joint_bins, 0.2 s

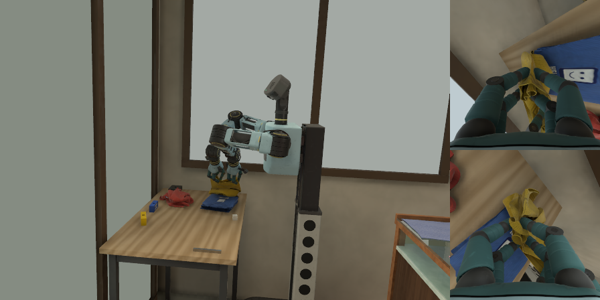R joints 108 36 -130 115 86 -92 -149, 389 -267 953, -7 -57 -82, -71 -55 44, 1, tips 19 -19 129, 19 -2 129, -19 6 132, -19 -10 131. L joints 96 -12 -113 94 -94 31 171, 281 -252 953, -6 -57 -82, 46 71 -53, 0, tips 18 17 129, 19 1 130, -19 -3 131, -19 8 132. Torso joints 751. Base. Camera 163 1735 1450, 9 -98 -16, -99 -10 4

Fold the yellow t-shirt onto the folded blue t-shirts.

123 122 132 122 129 132 126 0 128 128 128 128 128 128 128 128 128 128 128 128 128 134 124 133 127 128 127 0 128 128 128 128 128 128 128 128 128 128 128 128 128 128 128 128
